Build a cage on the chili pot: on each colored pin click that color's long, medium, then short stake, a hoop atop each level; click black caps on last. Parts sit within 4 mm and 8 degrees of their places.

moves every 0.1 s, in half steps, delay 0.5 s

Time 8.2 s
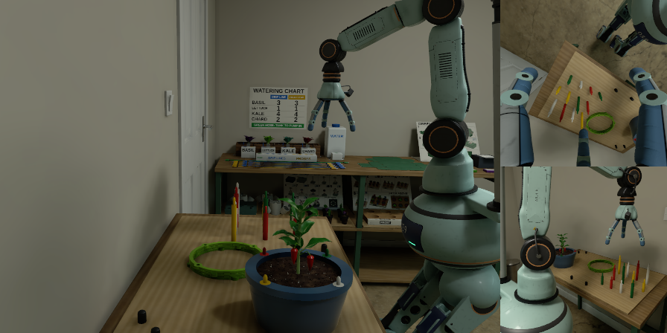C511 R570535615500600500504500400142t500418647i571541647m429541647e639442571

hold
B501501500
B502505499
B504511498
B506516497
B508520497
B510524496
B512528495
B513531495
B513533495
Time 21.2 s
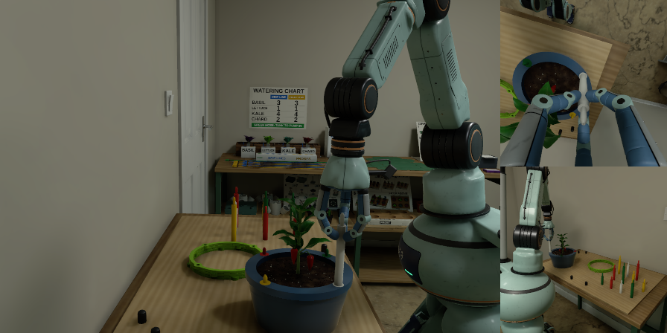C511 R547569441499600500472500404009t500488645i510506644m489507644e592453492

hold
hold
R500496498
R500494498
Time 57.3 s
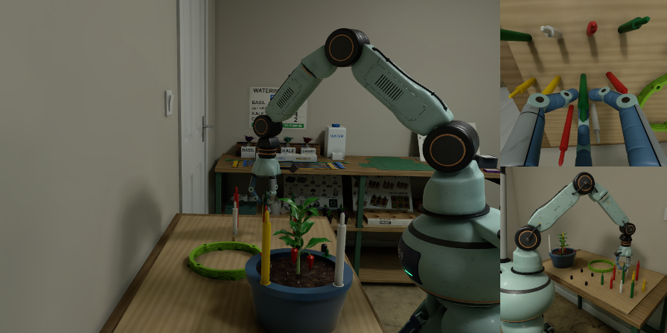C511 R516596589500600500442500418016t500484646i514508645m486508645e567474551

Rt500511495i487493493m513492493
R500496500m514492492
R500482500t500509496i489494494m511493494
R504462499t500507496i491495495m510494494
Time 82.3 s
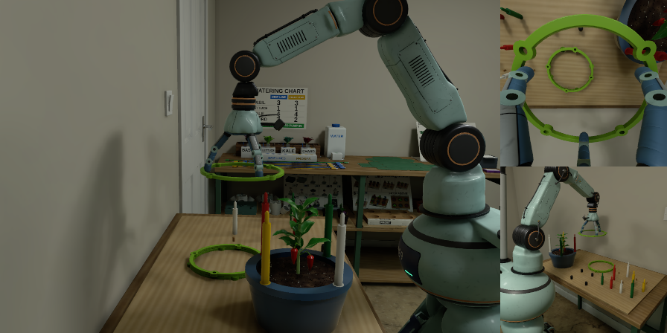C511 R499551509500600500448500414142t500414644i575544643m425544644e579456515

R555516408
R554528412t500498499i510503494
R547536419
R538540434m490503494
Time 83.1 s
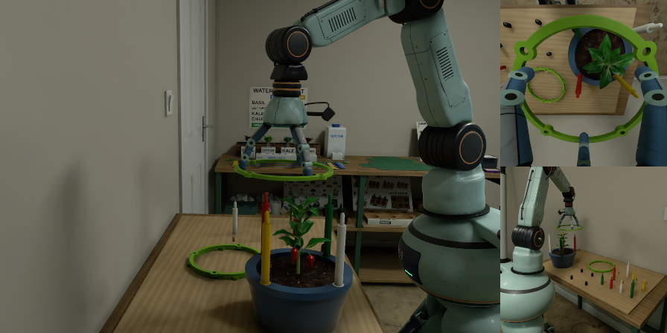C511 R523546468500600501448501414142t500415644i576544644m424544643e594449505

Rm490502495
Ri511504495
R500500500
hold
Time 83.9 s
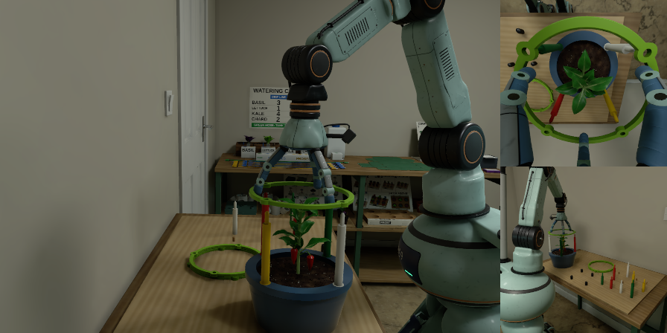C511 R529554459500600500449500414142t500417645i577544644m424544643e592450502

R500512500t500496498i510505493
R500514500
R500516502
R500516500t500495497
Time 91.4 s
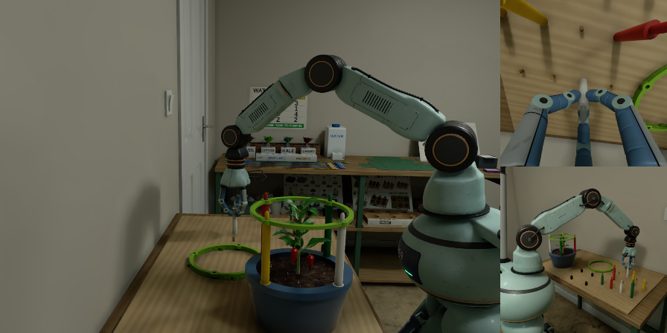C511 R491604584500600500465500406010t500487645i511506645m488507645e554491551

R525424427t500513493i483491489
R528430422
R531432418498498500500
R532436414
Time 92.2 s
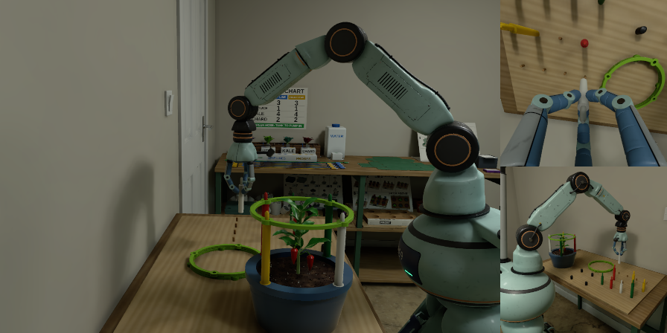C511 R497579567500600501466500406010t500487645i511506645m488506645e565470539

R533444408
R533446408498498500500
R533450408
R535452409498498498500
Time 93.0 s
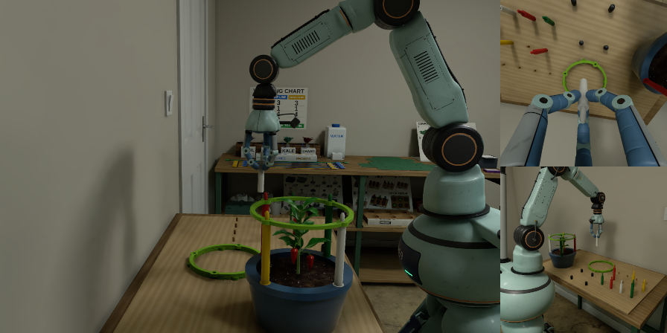C511 R512551526499600500468500405010t500487645i511506645m488506645e592449519

R536460403498498500500
R536462401498498498500
R536466401498498498500
R537470399498498500500
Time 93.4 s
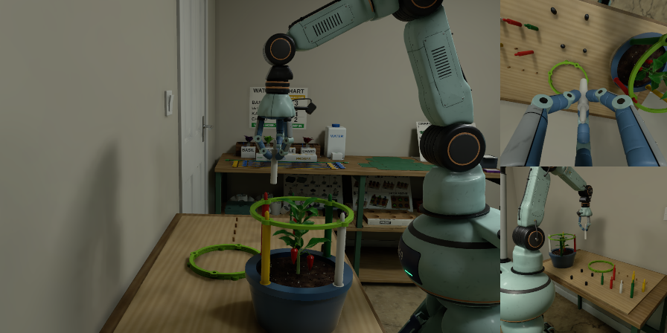C511 R519542509500600500469500405010t500487645i511506645m488506645e599447516

R537474399498498500500
R537480397
R535488397498498498500
R535500397
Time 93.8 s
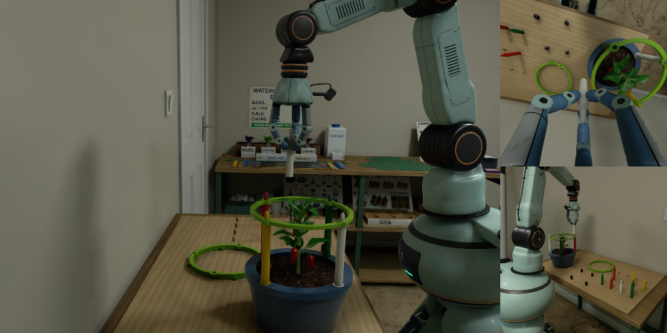C511 R528532485500600501471501404010t500487645i511506645m488506645e606445513

R536514401498498500500
R529534416498498500500
R521546439
R510544465
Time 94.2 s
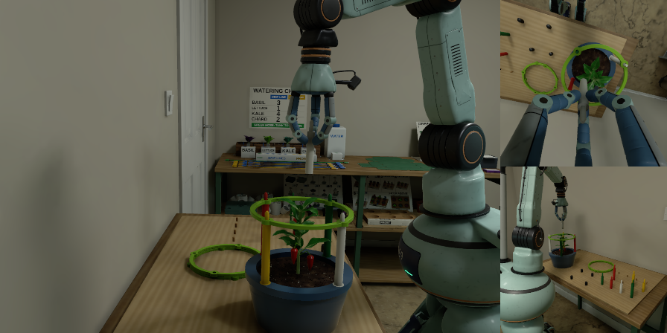C511 R535527465499600501472500404010t500487645i511506645m488506645e606445511

R504534487
R503518496
hold
hold
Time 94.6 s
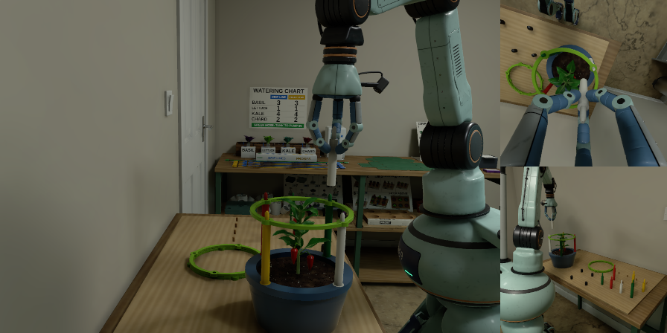C511 R542530445499600501474501404010t500487645i511506645m488506645e602447504

hold
R510504502
R520508504502500502500
R516510503
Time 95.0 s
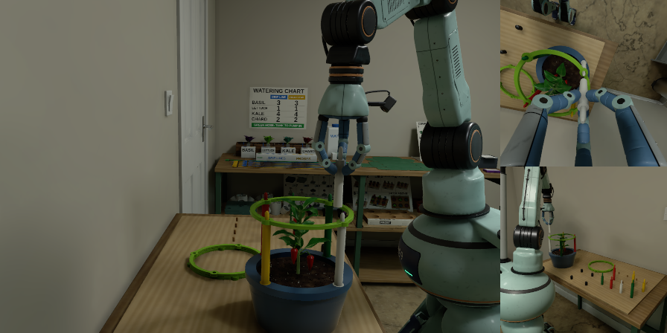C511 R544537440500600500474500404010t500487645i511506645m488506645e600448501

R506512501t500515492i481490488m519489488
R498516500t500518489i478488484m523487484
R498520500t500519489i477488484
R500522500
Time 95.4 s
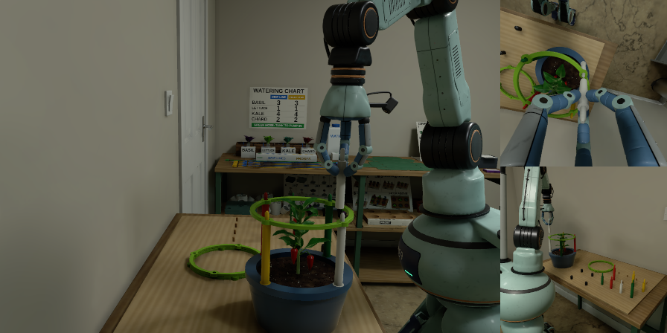C511 R545538440500600500474500404010t500487645i511506645m488506645e601448501

R500524500
R500528500
R500528500
R500528500t500517490i477487483m524486483
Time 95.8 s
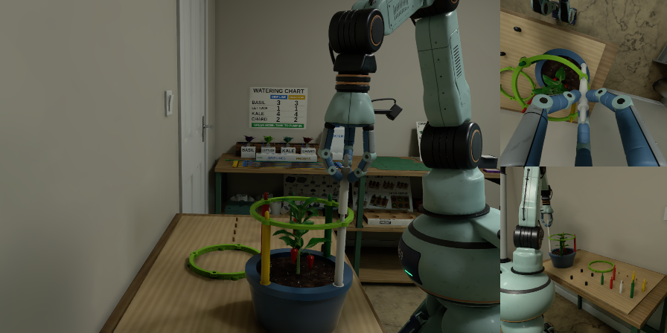C511 R546542441499600501474500404010t500487645i511506645m488507645e601447501

R500524500
R500510500
R500498500
R500496500
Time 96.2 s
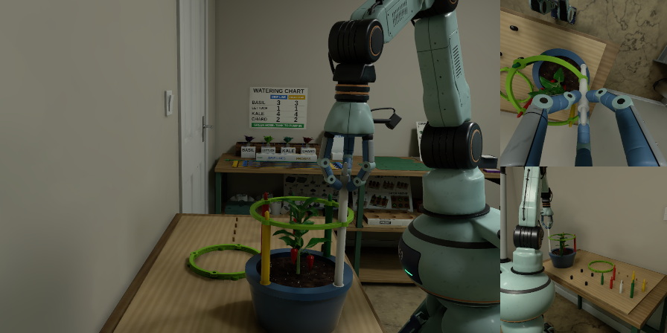C511 R547545441498600500474500404009t500488645i510506645m488507645e600448500

hold
hold
Rt500509495i488493493m513493493
R500500500t500500499i499500500m501500500
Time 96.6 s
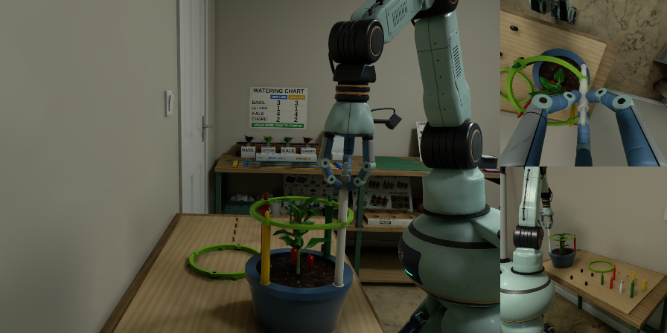C511 R547545441498600500474500404009t500487645i510506644m488507645e600448500

Rt500498500i502501500m498501500
Rt500496500i503502500m497502500
Rt500492501i508505500m493504500
Rt500491501i509505501m492505501
Ri507504501m494504501
hold
R500494500
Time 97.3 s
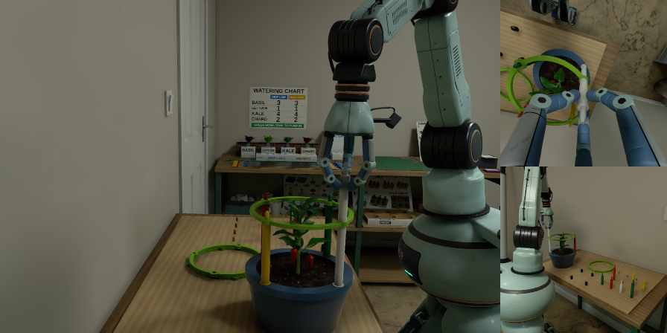C511 R547545441499600501474500404013t500485645i512507645m487507646e600448500

R500476500
R500452502
R499426508
R497422528
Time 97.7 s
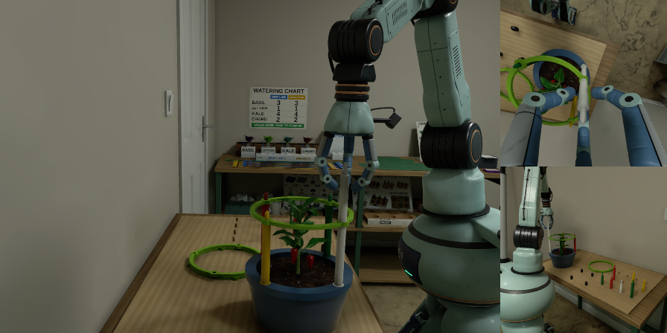C511 R547545441499600501474500404032t500476646i521512646m479512646e600448500

R488446565
R481474594t500500501
R481496606
R481510604502502500500
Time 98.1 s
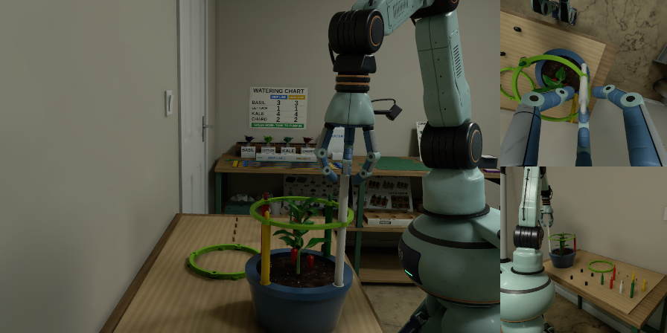C511 R546539441499600501474500404033t500475646i521512646m479512646e602447502

R479520606502504500500
R479524606
R479526606502504500500
R479528604502504500500
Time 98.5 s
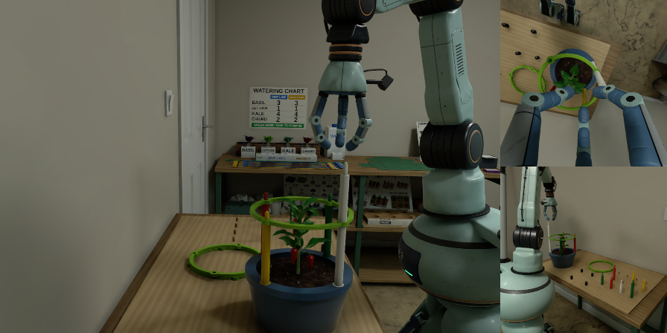C511 R544527457499600500474500404033t500475647i521512646m479512646e610444512

R482530602502504500500
R482532602
R479534604502502500500
R479536604502504500500
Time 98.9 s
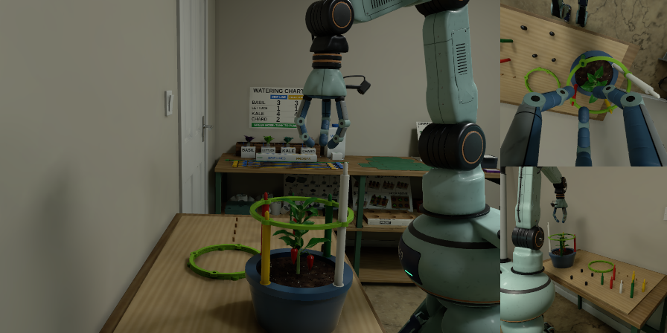C511 R539531480499600500472499404033t500475647i521512646m479512646e615443517

R479536604502504500500
R479538604502504500500
R479538604504504501500
R480540602504504501500
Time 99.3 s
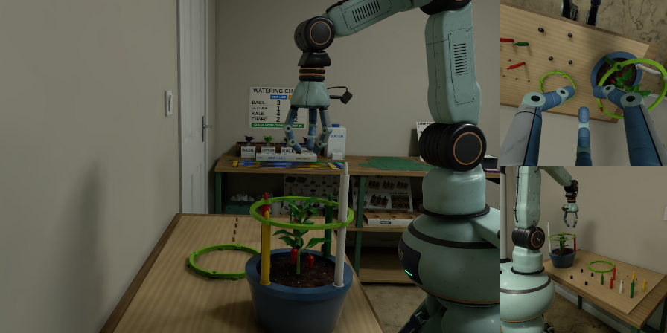C511 R536537500499600499469499405033t500475647i521512646m479512646e616443517

R482540602502504500500
R480540602502504500500
R482542602
R480544600502504500500
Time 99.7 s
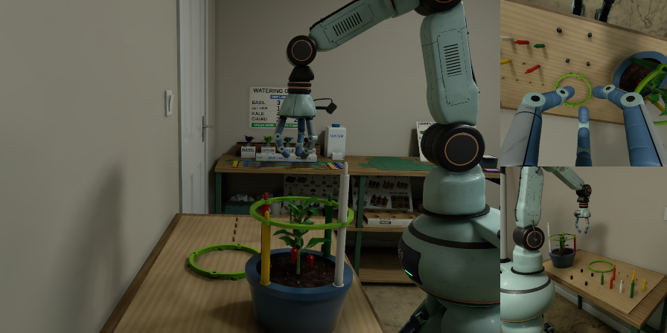C511 R531545525500600499466499406033t500475647i521512646m479512646e608444518

R480544600
R480546602502504500500
R482546600
R482548600502504500500
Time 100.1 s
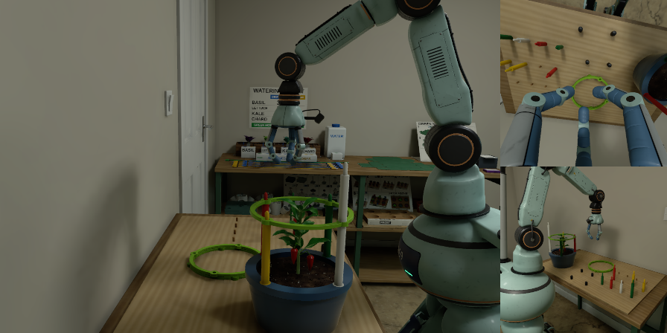C511 R528553545500600499464499407033t500475647i521512646m479512646e600447522

R480550598502504500500
R481554596502504500500
R483556596
R484558589502502500500
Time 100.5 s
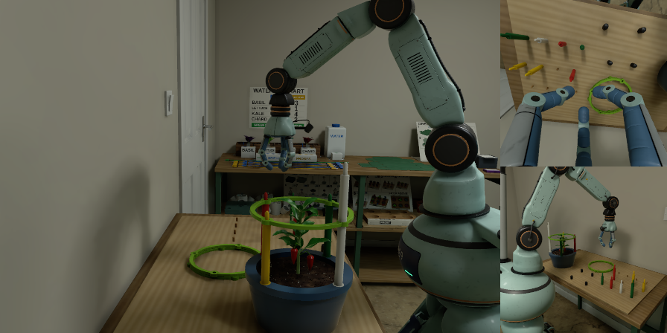C511 R523563570500600499461499408033t500475647i521512646m479512646e585455535

R487558573
R488552555502502500500
R494540533
R498528514
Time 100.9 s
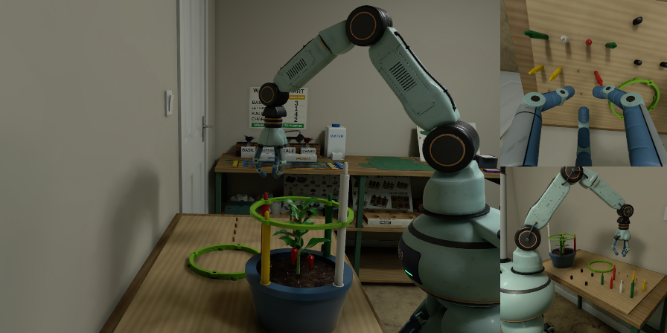C511 R519572588500600499459499409033t500475647i521512646m479512646e578462545

R499514504
hold
hold
R500518500
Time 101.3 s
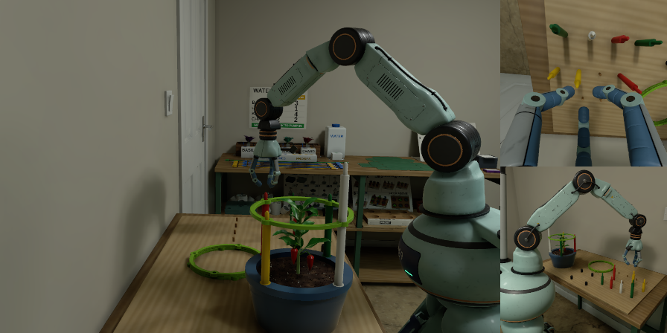C511 R516585605501600499457499409033t500475647i521512646m479512646e570475558

R500536498
R498552498
R498560500t500502499
R500554500t500505498i496498498m504497498
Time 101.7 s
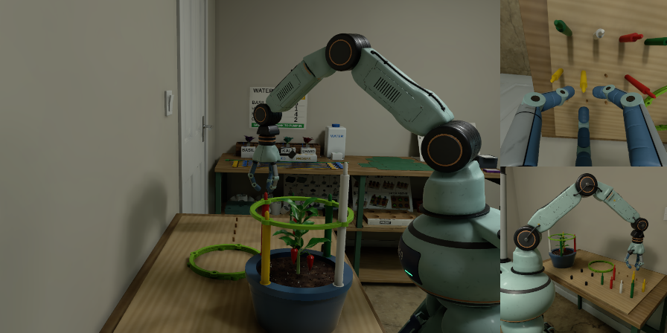C511 R516588607500600500457500409033t500475647i521512646m479512646e570476559

R500538500t500505500i497498501m503498501
R500520500t500503500i497498500m503498500
R500508500t500506498i492495497m508495497
Rt500504500i497498500m503498500
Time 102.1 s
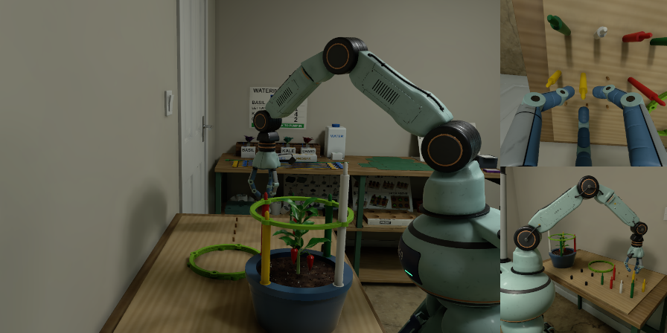C511 R516596606501600500458500409033t500475647i521512646m479512646e566481561

Ri498499501m502499501
Rt500501501i500500502m501500502
Rt500502501i497499501m503498501
Rt500504498i494497497m506497497
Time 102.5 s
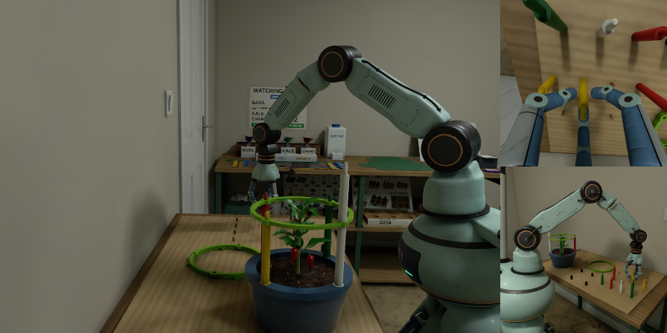C511 R516603606500600500458500409025t500480646i518510646m482510646e565484562

Rt500513494i484491491m515491491
Rt500516492i481489488m519489488
Rt500515492m519489488
R500496500t500515492i481489488m519489487
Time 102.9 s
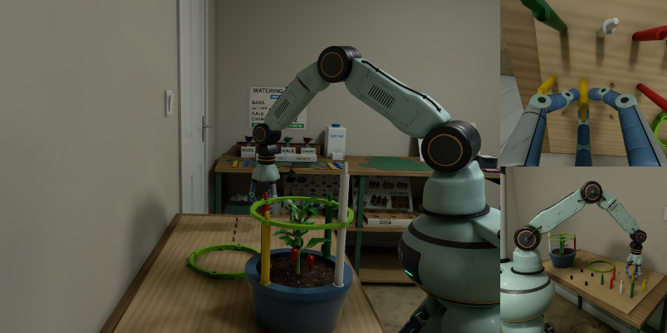C511 R516604606500600500458500409018t500484646i515508646m485509646e565484562

R500482500i482489488m519489488
R500462498i482490489m518489488
R501436482i483490489
R499418463
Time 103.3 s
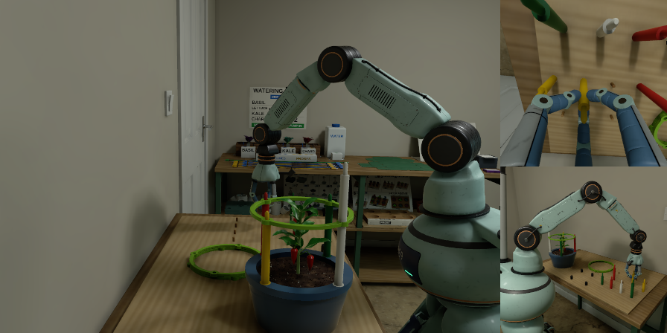C511 R516604606500600500458500409010t500487645i511507645m488507645e565484562

R498416443t500514493m517490489
R496420430
R496424422500498500500
R497430416
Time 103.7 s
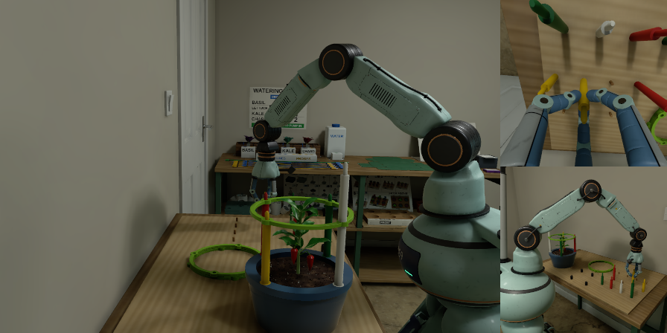C511 R516598606500600500457500410010t500487645i511507645m489507645e567479559

R497434414498496500500t500513493i484490490
R496438412498494500500i485491491m516490490
R494442409
R497444406498496498500
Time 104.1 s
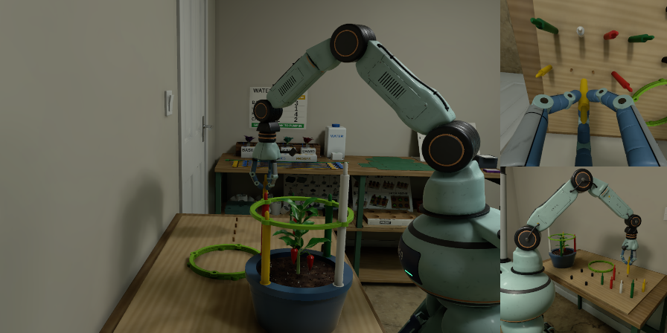C511 R516582595500600500457500410010t500487645i511507645m489507645e572469551

R497448406498494498500t500512494
R495450404498494500500m515491491
R495452402498494500500
R495454402498494500500
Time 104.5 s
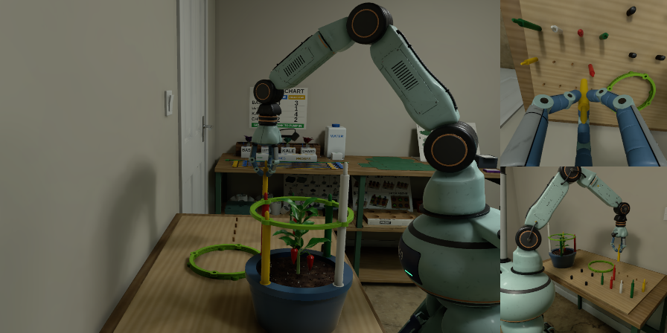C511 R515565573499600501460500408010t500487646i511507645m489507645e581457535

R495458402498494500500
R496460400
R494462399498496500500i486492492
R494464399498494500500
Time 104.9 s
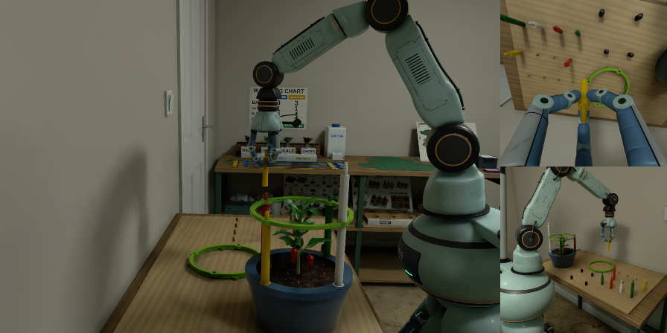C511 R514555555500600501463501407010t500487646i511507645m489507645e587453528

R494466397498494500500
R494468395498494500500
R496472396498494500500
R496474396498494500500
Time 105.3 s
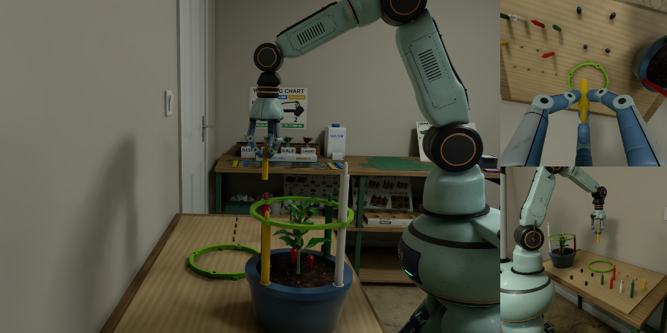C511 R513545533500600501467501406010t500487646i511507645m488507645e593449521

R494478395498494500500
R494482395
R495484393498496500500
R495486393498494500500m514491492
